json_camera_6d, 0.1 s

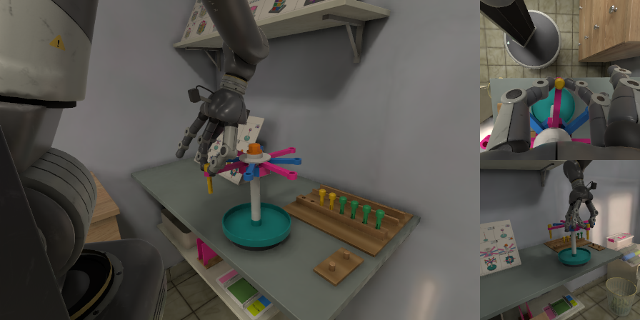R -73 9 585, -31 94 12, -60 -30 74, 14, tips 0 -21 175, 30 95 176, 0 17 177, -30 95 176. Base. Camera 444, -4 -94 -33
{"arm": {"position": [-0.073, 0.009, 0.585], "rotation": [-0.737, -0.159, -0.657, -0.599, -0.297, 0.744], "gripper": 0.014, "thumb": [0.000, -0.021, 0.175], "index": [0.030, 0.095, 0.176], "middle": [0.000, 0.017, 0.177], "ring": [-0.030, 0.095, 0.176]}, "base": [0.000, 0.000, 0.000]}

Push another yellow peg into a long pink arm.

{"arm": {"position": [-0.073, 0.008, 0.585], "rotation": [-0.737, -0.157, -0.657, -0.599, -0.297, 0.743], "gripper": 0.000, "thumb": [0.000, -0.014, 0.173], "index": [0.030, 0.095, 0.176], "middle": [0.000, 0.006, 0.174], "ring": [-0.030, 0.095, 0.177]}, "base": [0.000, 0.000, 0.000]}
